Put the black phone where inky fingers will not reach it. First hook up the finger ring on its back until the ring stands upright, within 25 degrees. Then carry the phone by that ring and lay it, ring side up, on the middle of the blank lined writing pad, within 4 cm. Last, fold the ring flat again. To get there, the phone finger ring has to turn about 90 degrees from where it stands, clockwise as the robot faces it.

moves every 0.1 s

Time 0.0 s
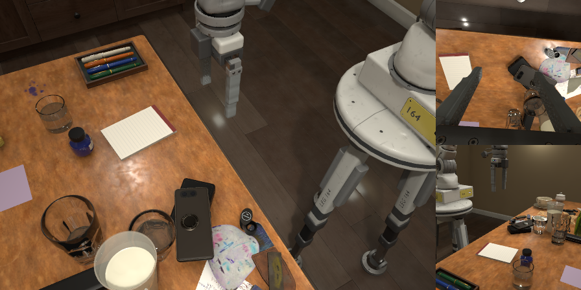C552 R501617367500600500547500412080e572513390

R500500500500500500460
R499501497500503500460
R498503493500507500463
R496507486500516500500
R493511479500526500500
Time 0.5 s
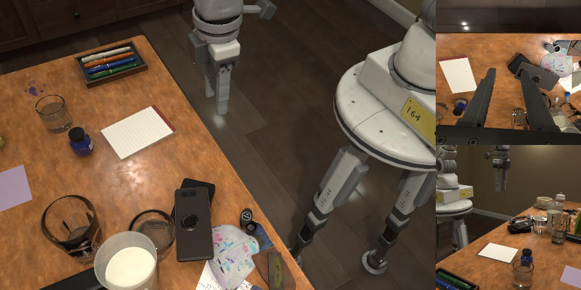C552 R500619364500600500535500406038e571514389

R491513472500536500500
R490515469500545500500
R490515469500550500500
R491515470500552500500
R491515471500552500500
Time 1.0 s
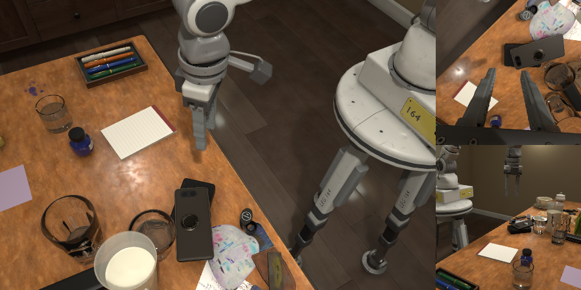C552 R495625350501600500462500408038e565520378

R492514471500552501500
R492515472500553501500
R492516472499552501500
R492520474499553500500
R493524476500553500500
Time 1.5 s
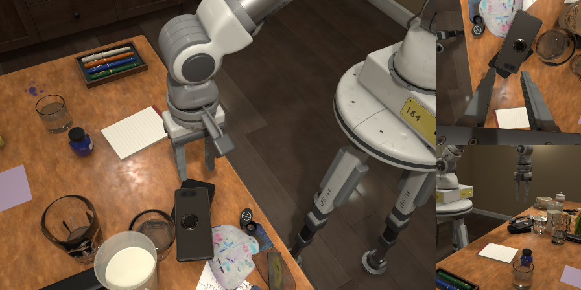C552 R491633337500600500406500467038e562527364

R495528480500550500500
R496531485500545501500
R497530491500536501500
R498526495500526500500
R499526497500515500500
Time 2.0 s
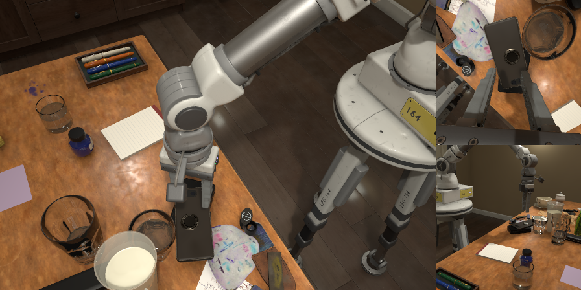C552 R490647331500600500404500527038e559537353

R498530498
R498530497
R498526498
R499517498
hold
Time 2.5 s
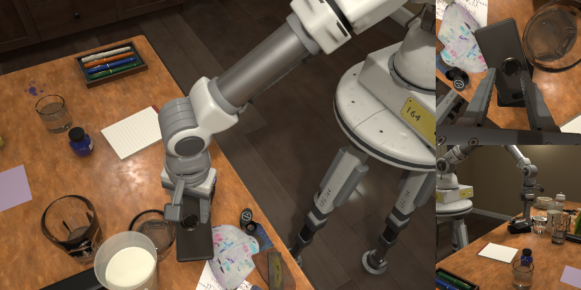C552 R489658330500600500405500530038e555544350

hold
hold
R498504499
R496509498500501500500
R495512497
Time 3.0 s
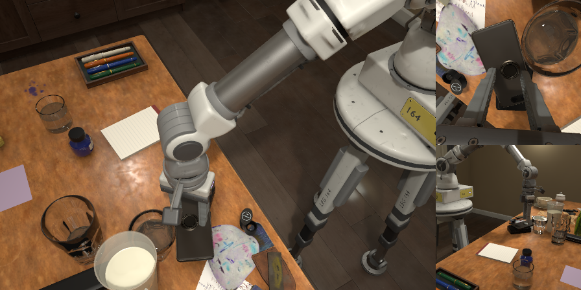C552 R488660330500600500405500530038e555545350

R496511497
R498510499
R499508500
R500506500
R500504499
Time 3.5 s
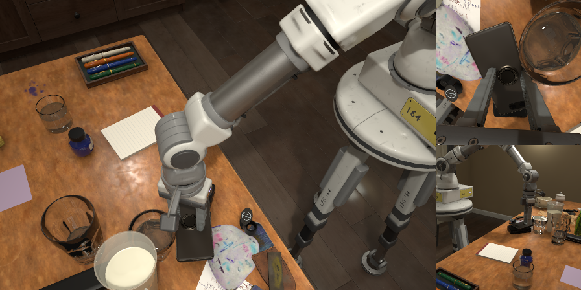C552 R488664329500600500405500530038e553549349

hold
R500503499500500500462
hold
hold
hold
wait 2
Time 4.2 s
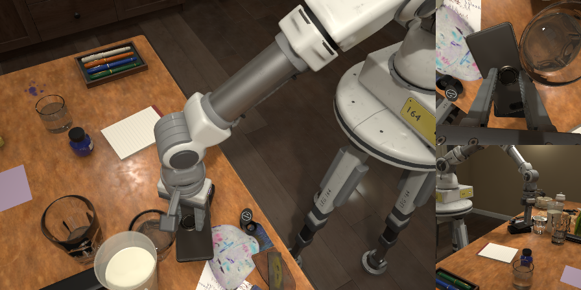C552 R487664329500600500405500530029e553549349

hold
hold
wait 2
R500501500496500500500
R500499500492500500500
R500497500486500499500
